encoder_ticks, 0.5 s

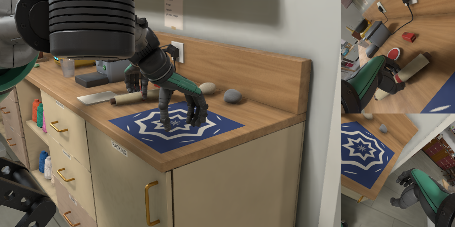R joints -32 103 29 138 53 -58 71, 431 -245 903, -1 0 -100, 100 -1 -1, 50, tips 15 15 124, 21 79 126, 4 80 125, -12 80 122, -28 82 109. L joints 91 28 -98 75 53 -95 120, 609 211 828, 1 1 -100, -34 -94 -1, 31, tips 16 -21 124, 21 -67 125, 4 -65 125, -13 -63 122, -28 -62 109. Torso joints 224. Base. Camera -61 -914 1232, 54 77 -35, 81 -58 -3
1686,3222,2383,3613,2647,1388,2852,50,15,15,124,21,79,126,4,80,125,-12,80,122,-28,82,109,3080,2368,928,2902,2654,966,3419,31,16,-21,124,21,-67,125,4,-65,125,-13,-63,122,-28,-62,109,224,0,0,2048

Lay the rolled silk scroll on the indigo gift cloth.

1686,3223,2383,3613,2647,1389,2853,50,15,14,124,21,79,126,4,80,125,-12,79,122,-27,82,109,3130,2376,930,2999,2658,969,3343,16,15,-40,120,21,-57,122,4,-60,123,-12,-58,120,-28,-62,109,224,0,0,2048
